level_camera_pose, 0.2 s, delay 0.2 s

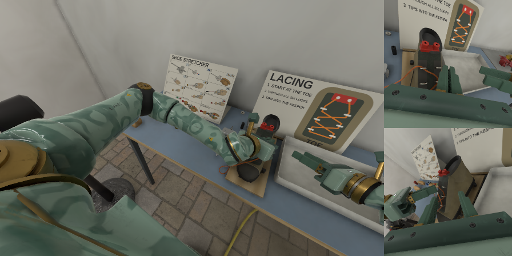R 348 384 248, -32 36 88, 91 37 18, 46. L 275 397 316, 80 40 44, 55 -22 -80, 3. Base. Camera 573, 0 72 69, 100 0 0
R587596312468536588591537518046 L569599329580540544555478420003 B500500500

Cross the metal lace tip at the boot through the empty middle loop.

R574598322465532588590536522046 L570594332593533518529467410000
